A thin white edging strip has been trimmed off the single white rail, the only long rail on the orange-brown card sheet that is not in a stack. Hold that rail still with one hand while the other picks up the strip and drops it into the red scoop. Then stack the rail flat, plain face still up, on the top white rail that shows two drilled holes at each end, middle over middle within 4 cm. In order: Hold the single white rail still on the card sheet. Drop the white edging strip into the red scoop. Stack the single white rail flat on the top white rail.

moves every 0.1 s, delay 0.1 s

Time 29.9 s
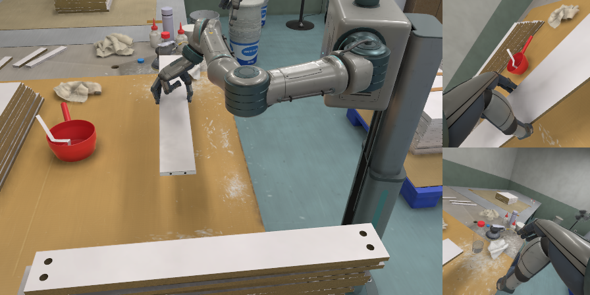C537 R504611591462592509472479594093t515490622i521603619m504605623r488606619l472602598e593569624 L464647505500599486599501511079t515499623i524405622m507406623r492471564l483469556e512600430

hold
hold
hold
hold
L501495497500498500500
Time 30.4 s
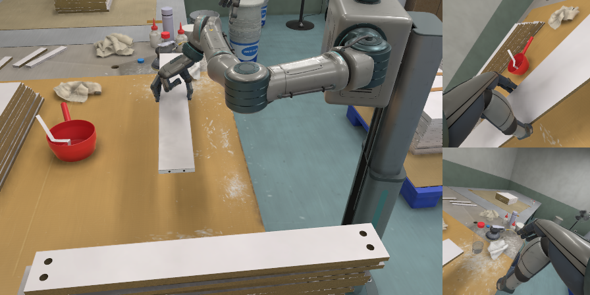C537 R504611591462592509472479594093t515490622i521603619m504605623r488606619l472602598e593569624 L464647505500599486599501511078t515499623i524405622m507406623r492471564l483469556e512600430

L502493491500497500500
L504488483500494500500
L506484474500491500500
L507481466500488500500e509489479
L508481459499486500500
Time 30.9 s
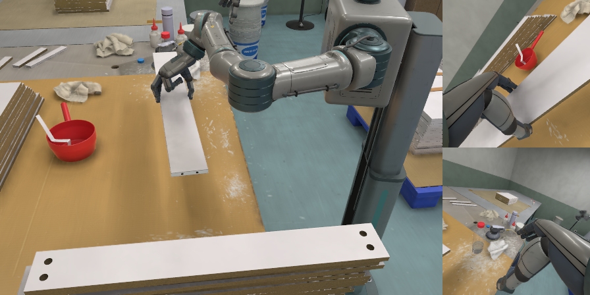C537 R504611592462592509472480594093t515490622i521603619m504605623r488606619l472602598e593569624 L466641494502599487597501525078t514499623i524405622m507406623r492471564l483469556e515595423

L509484455499485500500
L510488453500485499500e518490471
L510490452500485499500e520492472
R500499500 L510492453499485499500e521492473
L510494453499484500500t505449486i498526501m498531495l500500501e522496474
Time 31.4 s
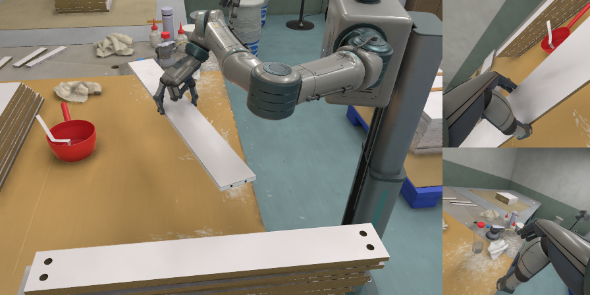C537 R504611591462592509472480594093t515490622i521603619m504605623r488606619l472602598e593569624 L472635469506599488586501551078t514499623i524405622m507406623r492471564l483469556e525590407

L510496452499484500500
L510497452499485499500
L509498452500485499500
L510499452500485500500
L510499452499485500500
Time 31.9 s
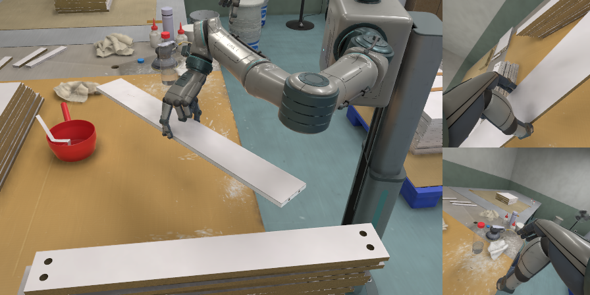C537 R504611591462592509472480594093t515490622i521603619m504605623r488606619l472602598e593569624 L477635443509599490568501573078t516499623i523405621m506406623r492471564l483469556e540589394

L510498452499485499500
L510499452499485499500t501449486m500531495
L510499453499485500500
L510499453500485500500
L510499453500485500500
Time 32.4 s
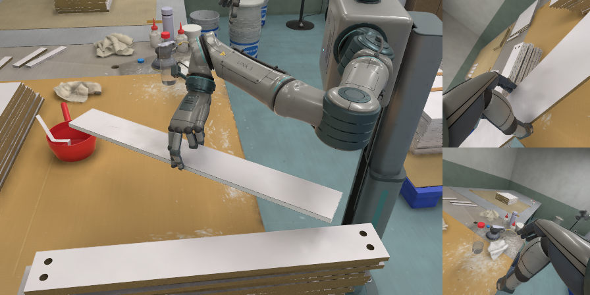C537 R504611591462592509472480594093t515490622i521603619m504605623r488606619l472602598e593569624 L482635417512599493544501590078t515499623i524405622m507406623r492471564l483469556e554592386

L510499452499485500500
L510498453499486499500
L511498453499486499500
L511499453499485500500
L510499453500485500500
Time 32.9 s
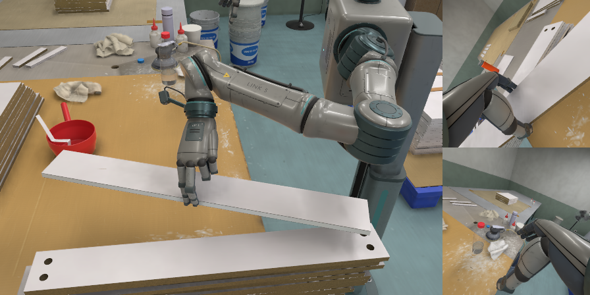C537 R504611591462592509472479594093t515490622i521603619m504605623r488606619l472602598e593569624 L488635390514599497517501599078t515499623i524405622m507406623r492471564l483469556e566596383

L510499453500485500500
L510500454499486500500
L509506458499487500500e507500498
L508513463499489500500e505499498
L505518477499494500500e504500499
